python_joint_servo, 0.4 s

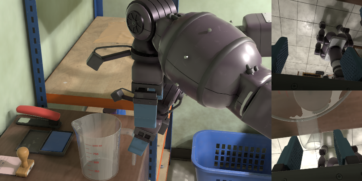R joints 92 15 -71 75 -117 85 -103, 646 142 1054, 37 1 -93, 2 -100 -1, 57. L joints 98 80 -65 93 -73 105 -142, 592 351 1288, 0 0 -100, 0 -100 0, 94. Torso joints 246. Camera 504 1034 1691, 14 -87 -47, -99 -17 0
right.servo_j([1.604, 0.267, -1.238, 1.315, -2.041, 1.488, -1.797])
right.gripper.move(0.057)
left.servo_j([1.704, 1.397, -1.142, 1.626, -1.275, 1.839, -2.476])
left.gripper.move(0.094)
torso.move(0.246)

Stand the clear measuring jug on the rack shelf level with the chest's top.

right.servo_j([1.599, 0.249, -1.249, 1.249, -2.049, 1.450, -1.838])
left.servo_j([1.703, 1.398, -1.142, 1.627, -1.274, 1.839, -2.476])
